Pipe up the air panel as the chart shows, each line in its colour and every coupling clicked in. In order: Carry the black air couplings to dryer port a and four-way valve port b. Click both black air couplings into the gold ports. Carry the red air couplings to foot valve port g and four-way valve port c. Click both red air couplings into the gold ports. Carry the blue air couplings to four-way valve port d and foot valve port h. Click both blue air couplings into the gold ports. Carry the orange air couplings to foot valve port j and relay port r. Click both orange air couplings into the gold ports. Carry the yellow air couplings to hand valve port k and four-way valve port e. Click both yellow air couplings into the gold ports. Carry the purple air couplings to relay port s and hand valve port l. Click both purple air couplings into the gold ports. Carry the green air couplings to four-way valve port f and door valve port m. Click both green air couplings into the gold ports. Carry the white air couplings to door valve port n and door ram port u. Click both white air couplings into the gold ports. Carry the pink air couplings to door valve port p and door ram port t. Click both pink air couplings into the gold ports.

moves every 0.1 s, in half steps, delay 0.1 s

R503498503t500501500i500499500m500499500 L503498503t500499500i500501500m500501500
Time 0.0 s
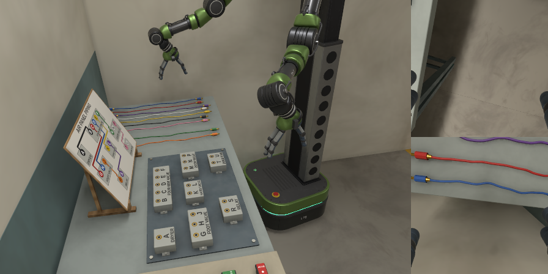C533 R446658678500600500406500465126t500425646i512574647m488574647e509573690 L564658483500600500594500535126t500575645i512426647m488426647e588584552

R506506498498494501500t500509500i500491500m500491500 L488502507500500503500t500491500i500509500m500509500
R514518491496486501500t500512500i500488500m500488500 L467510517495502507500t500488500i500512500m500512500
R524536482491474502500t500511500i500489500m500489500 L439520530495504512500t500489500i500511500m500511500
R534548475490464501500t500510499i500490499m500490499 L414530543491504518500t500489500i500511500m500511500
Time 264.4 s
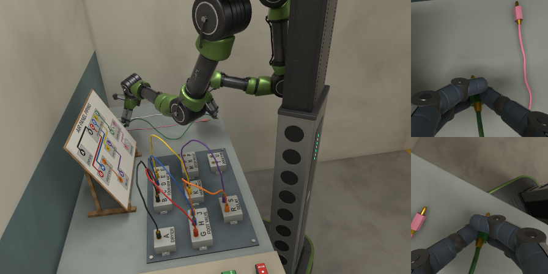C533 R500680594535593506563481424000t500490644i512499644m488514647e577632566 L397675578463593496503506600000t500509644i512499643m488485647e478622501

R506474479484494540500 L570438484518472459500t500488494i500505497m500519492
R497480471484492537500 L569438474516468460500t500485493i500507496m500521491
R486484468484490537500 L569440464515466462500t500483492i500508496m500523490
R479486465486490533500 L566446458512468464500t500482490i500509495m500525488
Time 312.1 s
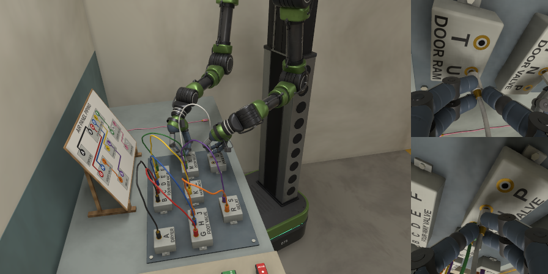C533 R467680515512587451578522558001t500491646i512510647m488510647e513629629 L496680518465587536409477466003t500511645i512490647m488491647e589631570

R493514498t500519490i500485493m500485493 L495512497t500501500i500506500m500501499
R492518496t500526484i500478490m500479489 L493518495t500501499i500506499
R493518498t500528482i500476489m500476488 Lt500500499i500507499
Rt500529480i500477488m500473486 Li500507499
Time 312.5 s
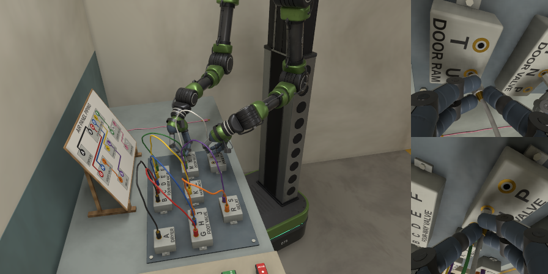C533 R466680514512586451578522558000t500497644i512502644m488511647e513629628 L496681518465587536409477466003t500512646i512494647m488491647e588631569

Rt500527481i500482490m500472485 Lt500491496i500505497m500507497
Lt500490496i500504497m500509497
Rt500526482 Lt500490496m500510496
Lt500490496i500502498m500511496
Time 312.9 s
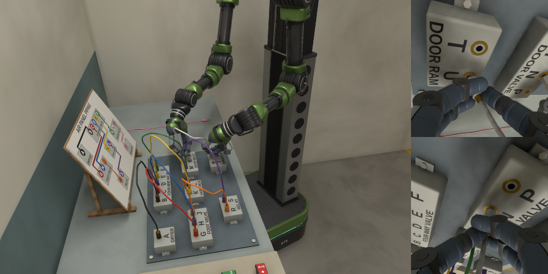C533 R466681514513586450578522558000t500499642i512500643m488508646e512628627 L496681517465586536409477466000t500510645i512500644m488489647e588631569

hold
Lt500489496i500503499m500513496
hold
Lt500488495i500504498m500514495
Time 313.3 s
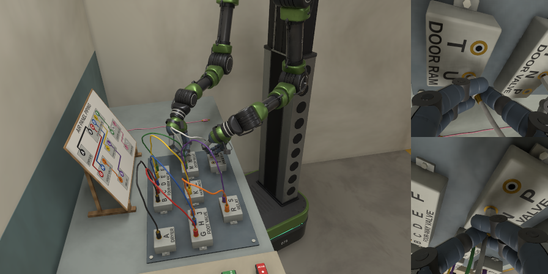C533 R466681514512586450578522558000t500499642i512500643m488508646e512628627 L496681517465586536409477466000t500510645i512500644m488488647e587631568

L498506501t500487494i500505497m500515494
R499514506 L498508501
R501516504 L497510500t500486493i500506497m500516493
R501520504 L497512500
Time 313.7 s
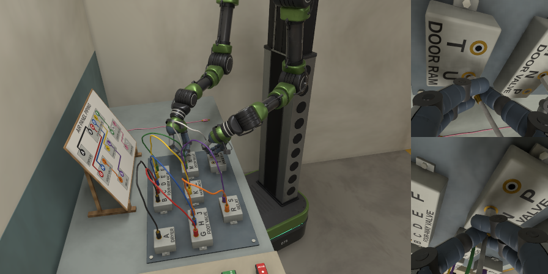C533 R466681514512586450578522558000t500499642i512500643m488508646e512628627 L496681517464586536409477466000t500509645i512501644m488488647e587631568

R499524506 L497516500t500484492i500506497m500517493
R499528506 L497520500
R499530506 L499524498t500483492i500507497m500519493
R501534504t500524484m500477488 L500528500
